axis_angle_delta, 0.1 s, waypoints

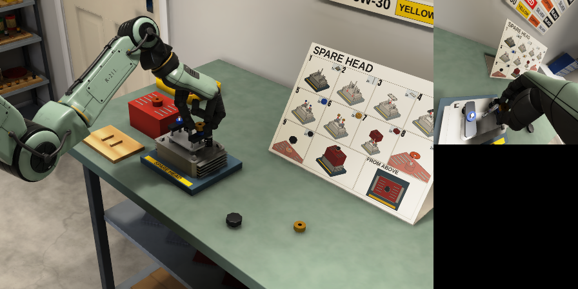R 711 -54 142, 0 0 -100, 64 -77 0, 16, tips 19 40 148, 31 75 150, 7 74 149, -14 50 68. Base. Camera -168 -759 785, 68 51 -53, 59 -80 0

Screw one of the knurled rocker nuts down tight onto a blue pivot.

position: 0.0 -0.1 0.2; rotation: -0.01 0.02 -1.00 19.0; gripper: 0.2; thumb: 0.3 1.6 -0.5; index: -0.2 -0.9 -0.3; middle: 0.0 -0.7 -0.3; ring: 0.0 0.2 -0.1
base: 0.0 0.0 0.0
